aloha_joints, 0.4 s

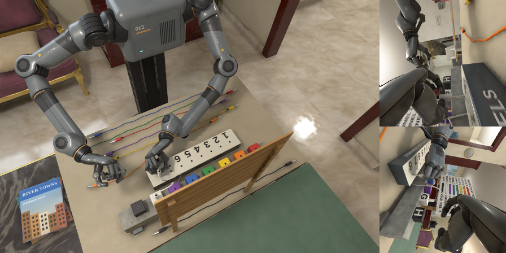R joints -17 71 -8 106 0 17 0, 574 -386 1033, 90 -11 -43, 24 93 26, 13, tips 17 26 107, 26 67 109, 6 44 75, -13 40 67. L joints 53 15 -86 70 -65 -34 72, 578 -214 942, 91 -18 -37, 2 92 -38, 1, tips 16 -32 107, 25 -55 109, 6 -45 63, -14 -43 56. Torso joints 722. Base. Camera 931 -297 1896, -44 26 -86, 47 88 3
[0.924, 0.267, -1.506, 1.223, -1.133, -0.588, 1.262, 0.01, 0.016, -0.032, 0.107, 0.025, -0.055, 0.109, 0.006, -0.045, 0.063, -0.014, -0.043, 0.056, -0.297, 1.239, -0.142, 1.848, -0.004, 0.293, -0.003, 0.14, 0.017, 0.026, 0.107, 0.026, 0.067, 0.109, 0.006, 0.044, 0.075, -0.013, 0.040, 0.067, 0.722, 0.000, 0.000, 0.000]

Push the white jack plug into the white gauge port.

[0.914, 0.242, -1.519, 1.156, -1.212, -0.591, 1.356, 0.00, 0.021, -0.045, 0.102, 0.024, -0.045, 0.103, 0.006, -0.045, 0.063, -0.014, -0.043, 0.056, -0.293, 1.240, -0.146, 1.845, -0.004, 0.294, -0.002, 0.14, 0.017, 0.026, 0.107, 0.025, 0.067, 0.109, 0.006, 0.044, 0.075, -0.013, 0.040, 0.067, 0.722, 0.000, 0.000, -0.001]
